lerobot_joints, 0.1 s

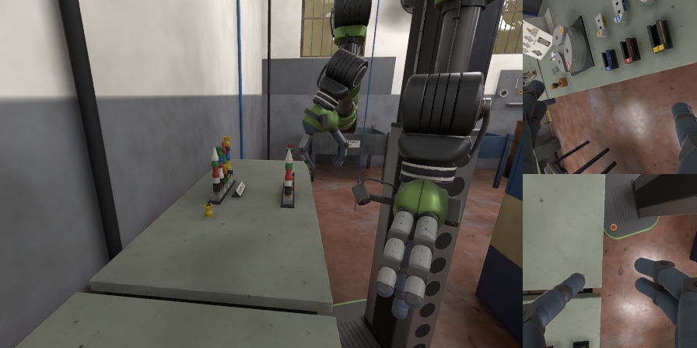R joints -61 5 116 -32 -109 -124, 303 99 285, -16 -1 -99, -97 18 15, 51, tips 0 -35 145, 12 34 147, -12 34 147. L joints 43 -6 117 0 -105 0, 405 524 242, 52 49 -70, -51 -47 -72, 126, tips 0 75 145, 12 -74 147, -12 -74 147. Torso joints 800. Base. Camera 609 726 462, -20 -93 -29, -98 21 0
{"right_j1.pos": -60.7, "right_j2.pos": 5.2, "right_j3.pos": 116.1, "right_j4.pos": -31.9, "right_j5.pos": -109.1, "right_j6.pos": -123.5, "right_grip.pos": 41, "right_thumb_x.pos": 0.0, "right_thumb_y.pos": -34.7, "right_thumb_z.pos": 145.3, "right_index_x.pos": 11.5, "right_index_y.pos": 33.6, "right_index_z.pos": 146.9, "right_middle_x.pos": -11.5, "right_middle_y.pos": 33.8, "right_middle_z.pos": 146.9, "left_j1.pos": 42.8, "left_j2.pos": -6.0, "left_j3.pos": 116.5, "left_j4.pos": -0.3, "left_j5.pos": -104.7, "left_j6.pos": -0.1, "left_grip.pos": 100, "left_thumb_x.pos": 0.0, "left_thumb_y.pos": 75.2, "left_thumb_z.pos": 145.4, "left_index_x.pos": 11.5, "left_index_y.pos": -74.1, "left_index_z.pos": 146.5, "left_middle_x.pos": -11.5, "left_middle_y.pos": -74.1, "left_middle_z.pos": 146.5, "t1.pos": 800.0, "forward.pos": 0.0, "left.pos": 0.0, "turn_left.pos": 0.0}

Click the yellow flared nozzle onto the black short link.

{"right_j1.pos": -57.2, "right_j2.pos": 3.7, "right_j3.pos": 116.0, "right_j4.pos": -30.9, "right_j5.pos": -106.6, "right_j6.pos": -124.8, "right_grip.pos": 41, "right_thumb_x.pos": 0.0, "right_thumb_y.pos": -34.3, "right_thumb_z.pos": 145.4, "right_index_x.pos": 11.5, "right_index_y.pos": 34.5, "right_index_z.pos": 147.2, "right_middle_x.pos": -11.5, "right_middle_y.pos": 34.4, "right_middle_z.pos": 147.0, "left_j1.pos": 42.8, "left_j2.pos": -6.0, "left_j3.pos": 116.5, "left_j4.pos": -0.3, "left_j5.pos": -104.7, "left_j6.pos": -0.1, "left_grip.pos": 100, "left_thumb_x.pos": 0.0, "left_thumb_y.pos": 75.2, "left_thumb_z.pos": 145.4, "left_index_x.pos": 11.5, "left_index_y.pos": -74.1, "left_index_z.pos": 146.5, "left_middle_x.pos": -11.5, "left_middle_y.pos": -74.1, "left_middle_z.pos": 146.5, "t1.pos": 800.0, "forward.pos": 0.0, "left.pos": -0.1, "turn_left.pos": 0.0}
